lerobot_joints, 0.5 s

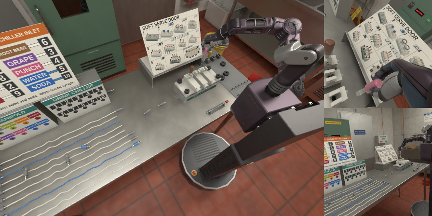R joints 118 25 -106 99 95 -51 33, 510 44 1060, 0 0 -100, 72 70 0, 14, tips 14 25 105, 20 51 105, 6 52 105, -8 36 47, -18 35 43. Torso joints 619. Base. Camera -189 572 1703, 48 -18 -86, -29 -96 4
{"j1.pos": 117.5, "j2.pos": 24.7, "j3.pos": -105.6, "j4.pos": 99.1, "j5.pos": 94.5, "j6.pos": -50.7, "j7.pos": 33.3, "grip.pos": 18, "thumb_x.pos": 14.1, "thumb_y.pos": 24.9, "thumb_z.pos": 104.5, "index_x.pos": 19.8, "index_y.pos": 51.3, "index_z.pos": 105.4, "middle_x.pos": 5.8, "middle_y.pos": 52.0, "middle_z.pos": 105.4, "ring_x.pos": -8.5, "ring_y.pos": 36.0, "ring_z.pos": 46.7, "little_x.pos": -18.4, "little_y.pos": 34.9, "little_z.pos": 42.7, "t1.pos": 618.6, "forward.pos": 0.0, "left.pos": 0.0, "turn_left.pos": 0.0}

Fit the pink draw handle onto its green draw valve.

{"j1.pos": 122.3, "j2.pos": 16.2, "j3.pos": -104.1, "j4.pos": 107.8, "j5.pos": 89.2, "j6.pos": -51.6, "j7.pos": 53.5, "grip.pos": 0, "thumb_x.pos": 16.0, "thumb_y.pos": 43.2, "thumb_z.pos": 98.4, "index_x.pos": 17.9, "index_y.pos": 41.1, "index_z.pos": 101.6, "middle_x.pos": 5.1, "middle_y.pos": 42.4, "middle_z.pos": 101.3, "ring_x.pos": -8.6, "ring_y.pos": 36.2, "ring_z.pos": 46.3, "little_x.pos": -18.2, "little_y.pos": 34.8, "little_z.pos": 42.7, "t1.pos": 618.4, "forward.pos": -0.1, "left.pos": 0.0, "turn_left.pos": 0.0}
